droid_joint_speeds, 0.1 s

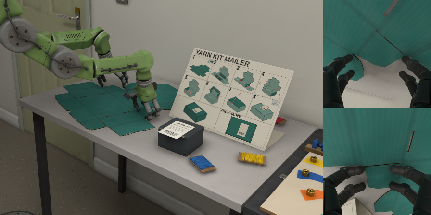R joints 1 17 24 50 162 94 61, 625 -164 7, 21 16 -96, -1 99 16, 46, tips 18 -31 130, 18 31 131, -18 31 131, -18 -31 131. L joints -6 14 29 48 145 84 111, 659 177 28, 36 13 -92, -59 80 -12, 100, tips 18 58 146, 18 -58 147, -18 -58 147, -18 58 147. Torso joints 764. Base. Camera -149 -1330 642, 54 74 -40, 82 -57 5

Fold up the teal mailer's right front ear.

[0.03, 0.00, 0.01, -0.01, 0.01, 0.02, -0.15, 0.62, 0.000, 0.000, 0.000, 0.000, 0.000, 0.000, 0.000, 0.000, 0.000, 0.000, 0.000, 0.000, -0.01, -0.09, 0.06, 0.08, -0.03, 0.06, -0.02, 0.21, 0.000, 0.000, 0.000, 0.000, 0.000, 0.000, 0.000, 0.000, 0.000, 0.000, 0.000, 0.000, 0.000, 0.000, 0.000, 0.00]
